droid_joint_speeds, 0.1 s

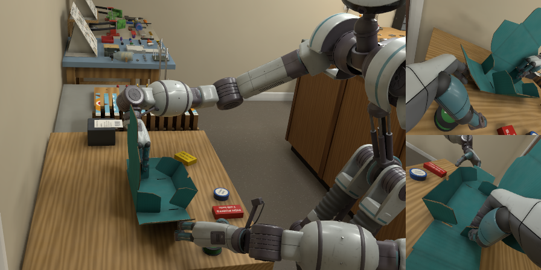R joints 70 26 -40 67 89 -84 -67, 782 -121 854, -8 14 -99, 0 99 14, 0, tips 20 49 152, 25 65 155, 9 56 78. L joints 30 53 -24 101 100 -34 17, 652 233 851, -4 -87 -50, -100 2 5, 96, tips 21 0 153, 30 -116 155, 6 -117 154. Torso joints 490. Base. Camera 949 1169 1610, -25 -87 -43, -97 24 9

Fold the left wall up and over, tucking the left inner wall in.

[0.13, -0.06, -0.17, -0.01, -0.21, -0.11, 0.21, 1.00, 0.000, 0.000, 0.000, 0.000, 0.000, 0.000, 0.000, 0.000, 0.000, -0.15, 0.05, -0.01, 0.32, -0.61, 0.59, 0.11, 0.19, 0.000, 0.000, 0.000, 0.000, 0.000, 0.000, 0.000, 0.000, 0.000, 0.000, 0.000, 0.000, 0.00]
